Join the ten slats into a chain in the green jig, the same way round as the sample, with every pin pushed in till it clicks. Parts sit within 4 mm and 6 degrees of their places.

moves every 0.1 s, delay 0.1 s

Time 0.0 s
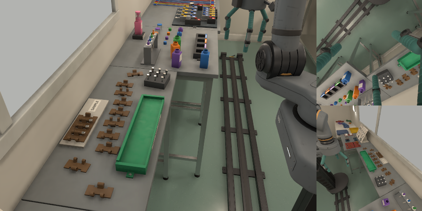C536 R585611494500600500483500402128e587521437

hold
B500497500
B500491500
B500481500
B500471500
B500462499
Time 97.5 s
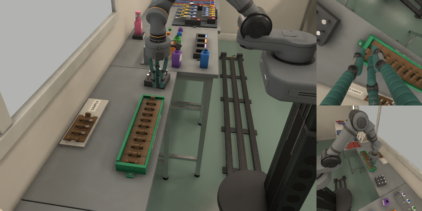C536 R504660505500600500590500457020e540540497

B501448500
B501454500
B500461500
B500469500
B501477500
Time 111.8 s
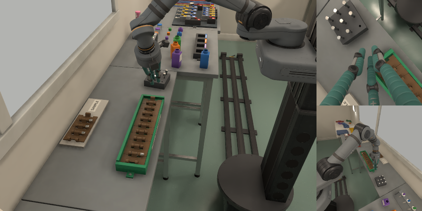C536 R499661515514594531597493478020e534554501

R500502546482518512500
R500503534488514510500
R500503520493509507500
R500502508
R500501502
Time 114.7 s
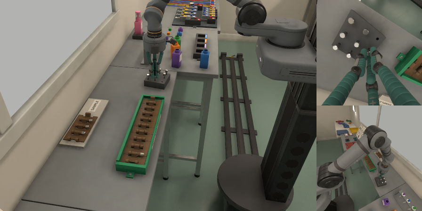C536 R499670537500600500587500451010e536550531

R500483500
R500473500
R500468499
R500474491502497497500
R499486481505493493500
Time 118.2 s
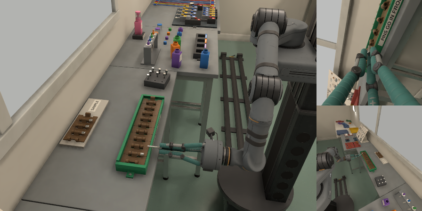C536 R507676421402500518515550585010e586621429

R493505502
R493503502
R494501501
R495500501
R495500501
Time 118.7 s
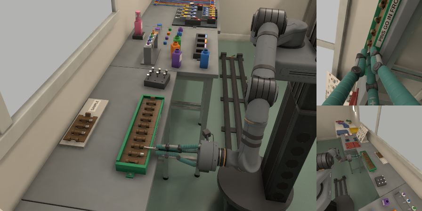C536 R504678422402500518515550585010e584624431

R494500501
R494500501
R494500501
R495500501
R496500501
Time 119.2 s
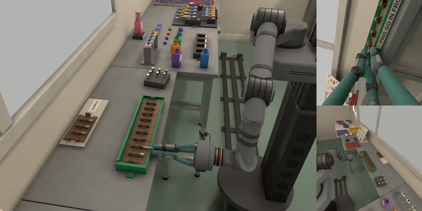C536 R501678422402500518515550585010e582624432

hold
hold
hold
R500500500500500500510
R500500500500500500509
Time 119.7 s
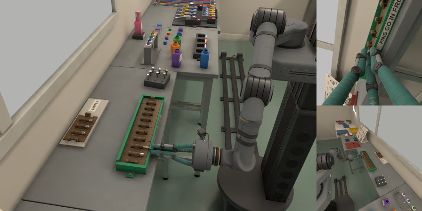C536 R500678423402500518515550585010e581624432

hold
hold
R502500499
R507500499
R510499499
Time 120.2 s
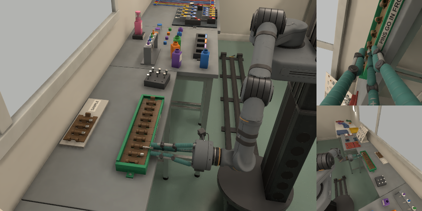C536 R500678423402500518515550585020e582624432

R508498501
R504496505
R501493509
R499493510
R497495506
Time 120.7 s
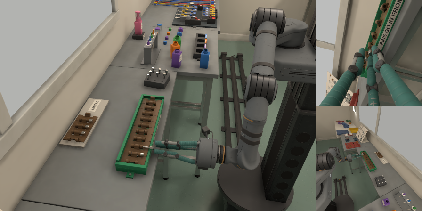C536 R504677424402500517515550585020e583621431

R494498504
R491500503
R488501504
R486501505
R484501505
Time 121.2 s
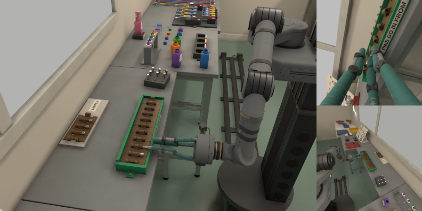C536 R501675426401500517515550585019e580620432

R483501506
R485502505
R488502505
R491501505
hold
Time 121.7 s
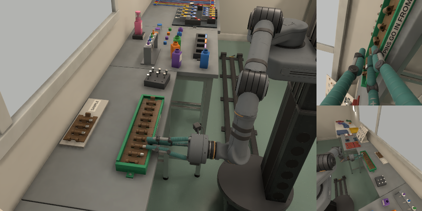C536 R496675427401500516514550585019e577620434

hold
R497501503
R502499502
R504492501
R506485502501502499500
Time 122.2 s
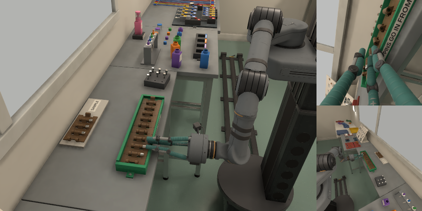C536 R497675427401500517515550585019e577620433

R505483512502508496500
R502485525504515493500
R498490538506521489500
R497495547506525485500
R499497552504527482500
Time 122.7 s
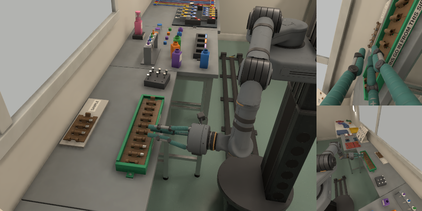C536 R498668437407509536536542583020e575606430

R501497553501527481500
R503496553499526481500
R505496553496525481500
R507496552493525481500
R508496552491525481500
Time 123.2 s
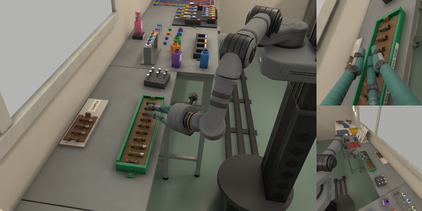C536 R499666466442536574582519554020e560590437

R509496551487524482500
R510496550484523484500
R511496549482523487500
R512496548480523489500
R511496547478522492500
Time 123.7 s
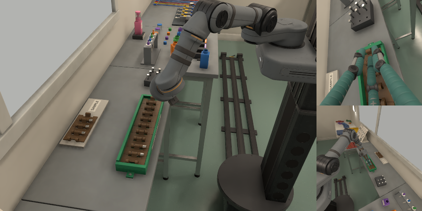C536 R504664493493567574599498511020e542571462

R510496546477521496500
R510496545476521500500
R508497545476521503500
R506497546477521507500
R505498546479521511500
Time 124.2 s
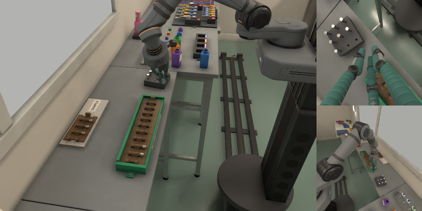C536 R509662518519591536596490475020e536552501

R504500545482520513500
R503503541485518514500
R501504530490513511500
R500503519495508507500
R500501508
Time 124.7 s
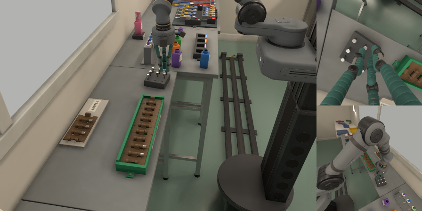C536 R511662541503600502584499446020e544541534

R500500501500501501500
hold
hold
R500504500
R500509499
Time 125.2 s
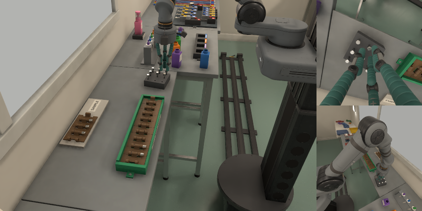C536 R511662543500600500583500444020e545541536

R500512499
R500513500
R500512500
R500509500
R500505500
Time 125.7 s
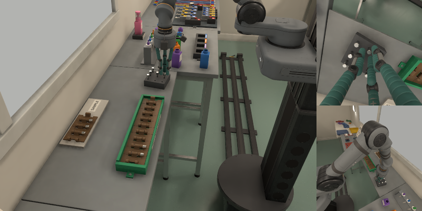C536 R511669543500600500583500444020e542545537

hold
hold
R500500500500500500481
hold
hold
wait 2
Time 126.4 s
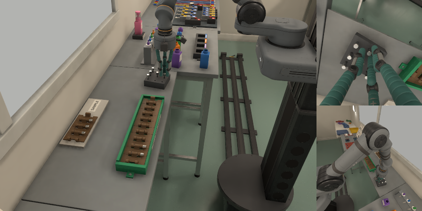C536 R511670543500600500583500444018e541545537

hold
hold
hold
hold
hold
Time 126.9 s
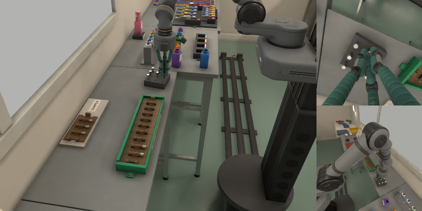C536 R511670543500600500583500444010e541545537

R500492500
R500482500
R500472500
R500467498500499499500
R499475490502495495500
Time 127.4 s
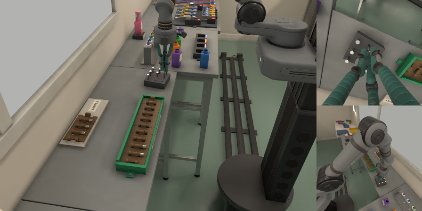C536 R511661543500600500583500444010e545541536

R497487479504491492500
R494497464509485488500
R493501453514480485500
R494504448519478486500
R494505447521478489500
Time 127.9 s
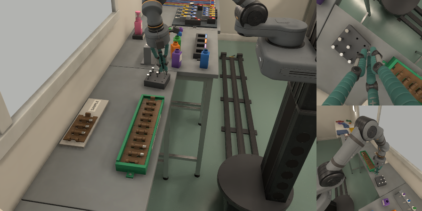C536 R509656529516598514592491462010e541543519

R495505447523478493500
R495506448524477497500
R496507448524477502500
R496508448523477505500
R496508449522477509500
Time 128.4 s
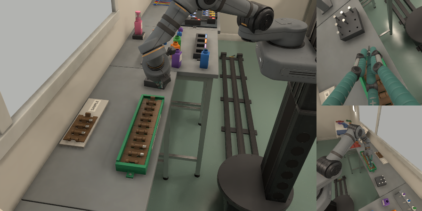C536 R506659497507577563599490501010e538561477

R497508450520476513500
R498508450517476516500
R500508451514476517500
R501509451511476519500
R501509452509475520500
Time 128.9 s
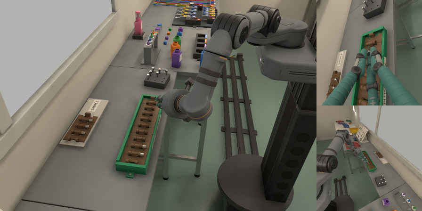C536 R505663472463550578592506539010e555579443

R503509454505475521500
R505508454502475521500
R506508455499474520500
R507509457497474519500
R506512460495475518500
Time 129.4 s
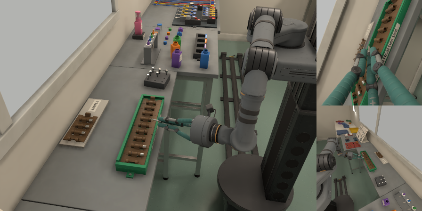C536 R508668444414517548551535579010e576598428

R505515464493476516500
R502517475494482511500
R499516487496490506500
R498510496498496502500
R499503499500498500500
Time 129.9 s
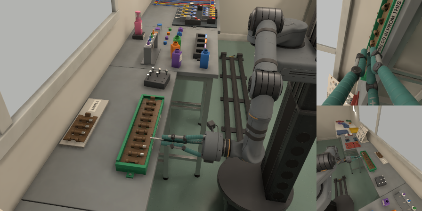C536 R509676430402500518516550585010e586618430

hold
hold
R496504502
R493507503
R492505504
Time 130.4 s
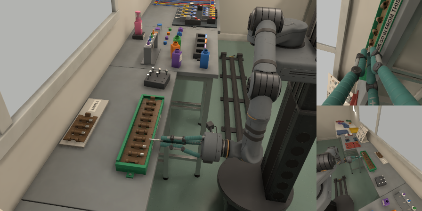C536 R508677431402500517515550585010e585619430

R493502502
R494501501
R495500501
R495500501
R495500501
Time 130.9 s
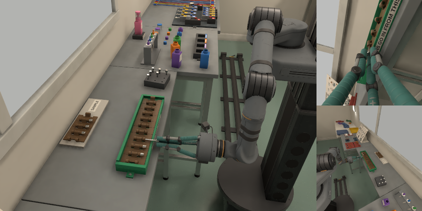C536 R505678432401500517515550585010e582621432

R494500501
R494500501
R496500501
R497500501
hold
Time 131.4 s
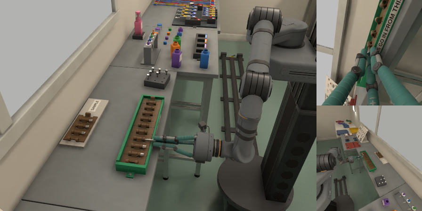C536 R502678432402500517515550585010e580621433

hold
hold
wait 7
R500500500500500500510
R500500500500500500509
hold
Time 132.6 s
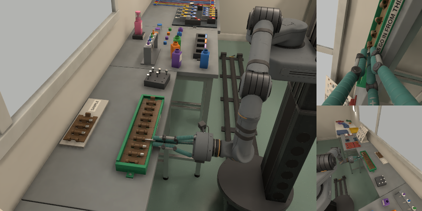C536 R502678432401500517515550585011e580621434

hold
hold
R503500499
R508500498
R509499499
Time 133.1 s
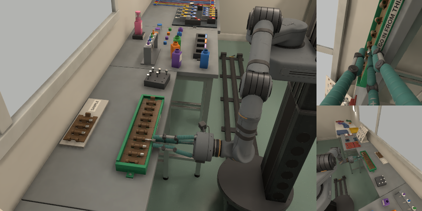C536 R503678432401500517515550585019e580621433

R507498501
R503496506
R501493510
R499492509
R497495506
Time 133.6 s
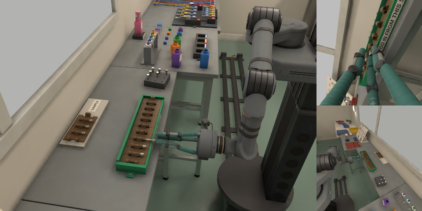C536 R505676435401500517515550585019e582618432

R494499503
R491500503
R488501504
R486501505
R485501505
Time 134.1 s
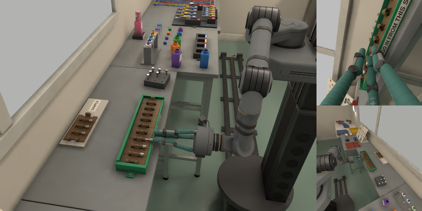C536 R502675436401500517514550585019e579617434

R484501506
R485502505
R488502505
R491501505
hold
